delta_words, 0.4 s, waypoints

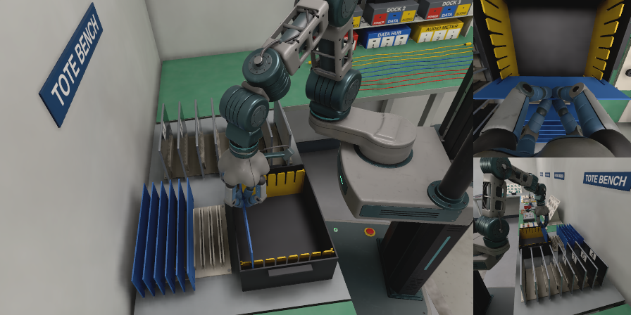R -26 619 482, -6 100 -2, -61 -5 -79, 6, tips 0 -12 156, 12 0 157, 0 12 156, -12 0 157. Base. Camera 795, -5 70 71, 100 7 0

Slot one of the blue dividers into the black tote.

R down 61 tipaway 0 close 6t500507496i485500492m500487493r514500492
